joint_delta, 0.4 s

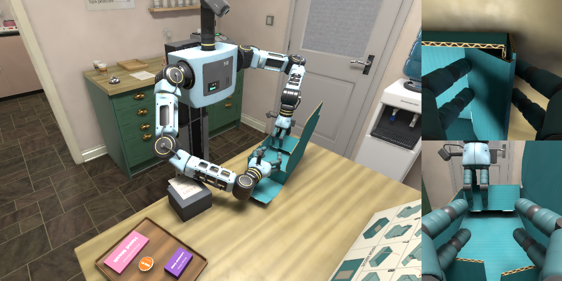R joints 32 36 -45 73 140 -75 -11, 462 -65 98, -13 99 -1, 99 13 0, 47, tips 18 -32 131, 19 31 131, -19 32 131, -19 -32 131. L joints 78 49 -95 118 78 -74 -13, 400 124 46, 2 -14 -99, -13 98 -14, 38, tips 19 26 129, 19 -28 130, -19 -27 131, -19 26 130. Torso joints 733. Base. Camera 812 -763 663, -58 60 -55, 72 70 -1

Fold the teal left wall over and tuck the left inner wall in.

R502494496490494497497496t500502500i500499500m500498500r500502500 L500498500498501499499499t500500501i500501500m500501500r500497499 B500500500
